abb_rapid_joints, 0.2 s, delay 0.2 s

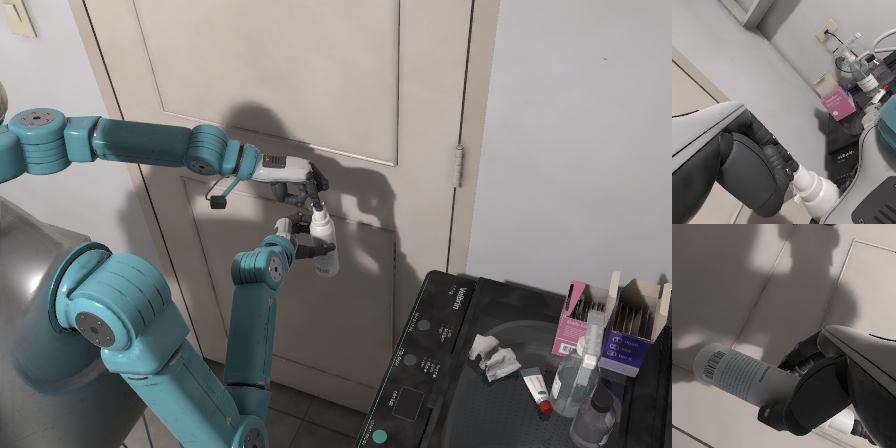R joints -6 21 -6 125 0 -48 -52, 474 -297 134, 68 -56 -47, 63 78 -1, 39, tips 16 20 124, 21 74 125, 4 73 125. L joints 80 -14 -92 60 63 -22 19, 470 -295 223, 17 -43 -89, -34 82 -46, 0, tips 21 -44 80, 17 -47 124, 6 -43 75. Torso joints 451. Camera -331 -714 1090, 63 30 -71, 38 -92 -5
T_ROB_R: MoveAbsJ [-5.6,20.7,-5.8,125.2,0.4,-48.1,-52.0], vmax, fine, tool0;
T_ROB_R: g_MoveTo 38.6;
T_ROB_R: Set_thumb [16.2,20.1,124.3];
T_ROB_R: Set_index [21.0,74.2,125.4];
T_ROB_R: Set_middle [4.5,73.2,125.2];
T_ROB_L: MoveAbsJ [80.2,-14.1,-91.9,59.6,62.8,-21.6,18.6], vmax, fine, tool0;
T_ROB_L: g_MoveTo 0.0;
T_ROB_L: Set_thumb [20.8,-44.0,80.3];
T_ROB_L: Set_index [17.3,-47.4,124.4];
T_ROB_L: Set_middle [6.2,-43.3,74.5];
Set_torso [451.2];

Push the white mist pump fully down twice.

T_ROB_R: MoveAbsJ [-5.6,20.6,-5.8,125.5,0.3,-48.1,-52.0], vmax, fine, tool0;
T_ROB_R: g_MoveTo 24.0;
T_ROB_R: Set_thumb [18.4,61.2,108.2];
T_ROB_R: Set_index [20.0,46.1,116.4];
T_ROB_R: Set_middle [4.8,57.6,120.1];
T_ROB_L: MoveAbsJ [77.6,-13.1,-92.2,60.2,59.7,-20.8,19.2], vmax, fine, tool0;
T_ROB_L: Set_thumb [21.2,-44.3,80.1];
T_ROB_L: Set_index [17.4,-48.0,124.8];
T_ROB_L: Set_middle [6.2,-43.3,74.4];
